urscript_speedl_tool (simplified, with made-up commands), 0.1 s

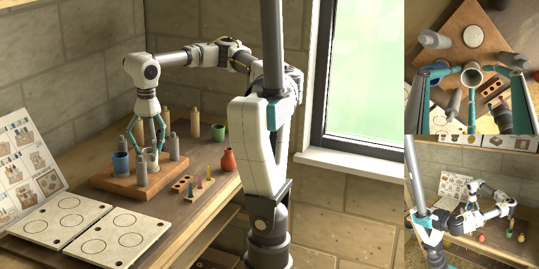R -184 780 1578, 0 100 0, 98 0 -18, 59, tips 0 -36 199, 32 18 200, -31 18 199. Base. Camera 887, -1 41 91, 100 2 0

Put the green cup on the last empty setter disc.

speedl(in_tool([0.001, -0.003, 0.001, 0.00, 0.00, 0.00]), a=5)
rq_move(163)
set_thumb([0.000, -0.009, 0.002])
set_index([0.000, 0.000, 0.000])
set_middle([0.000, 0.000, 0.000])
set_base([0.000, 0.000, 0.00])
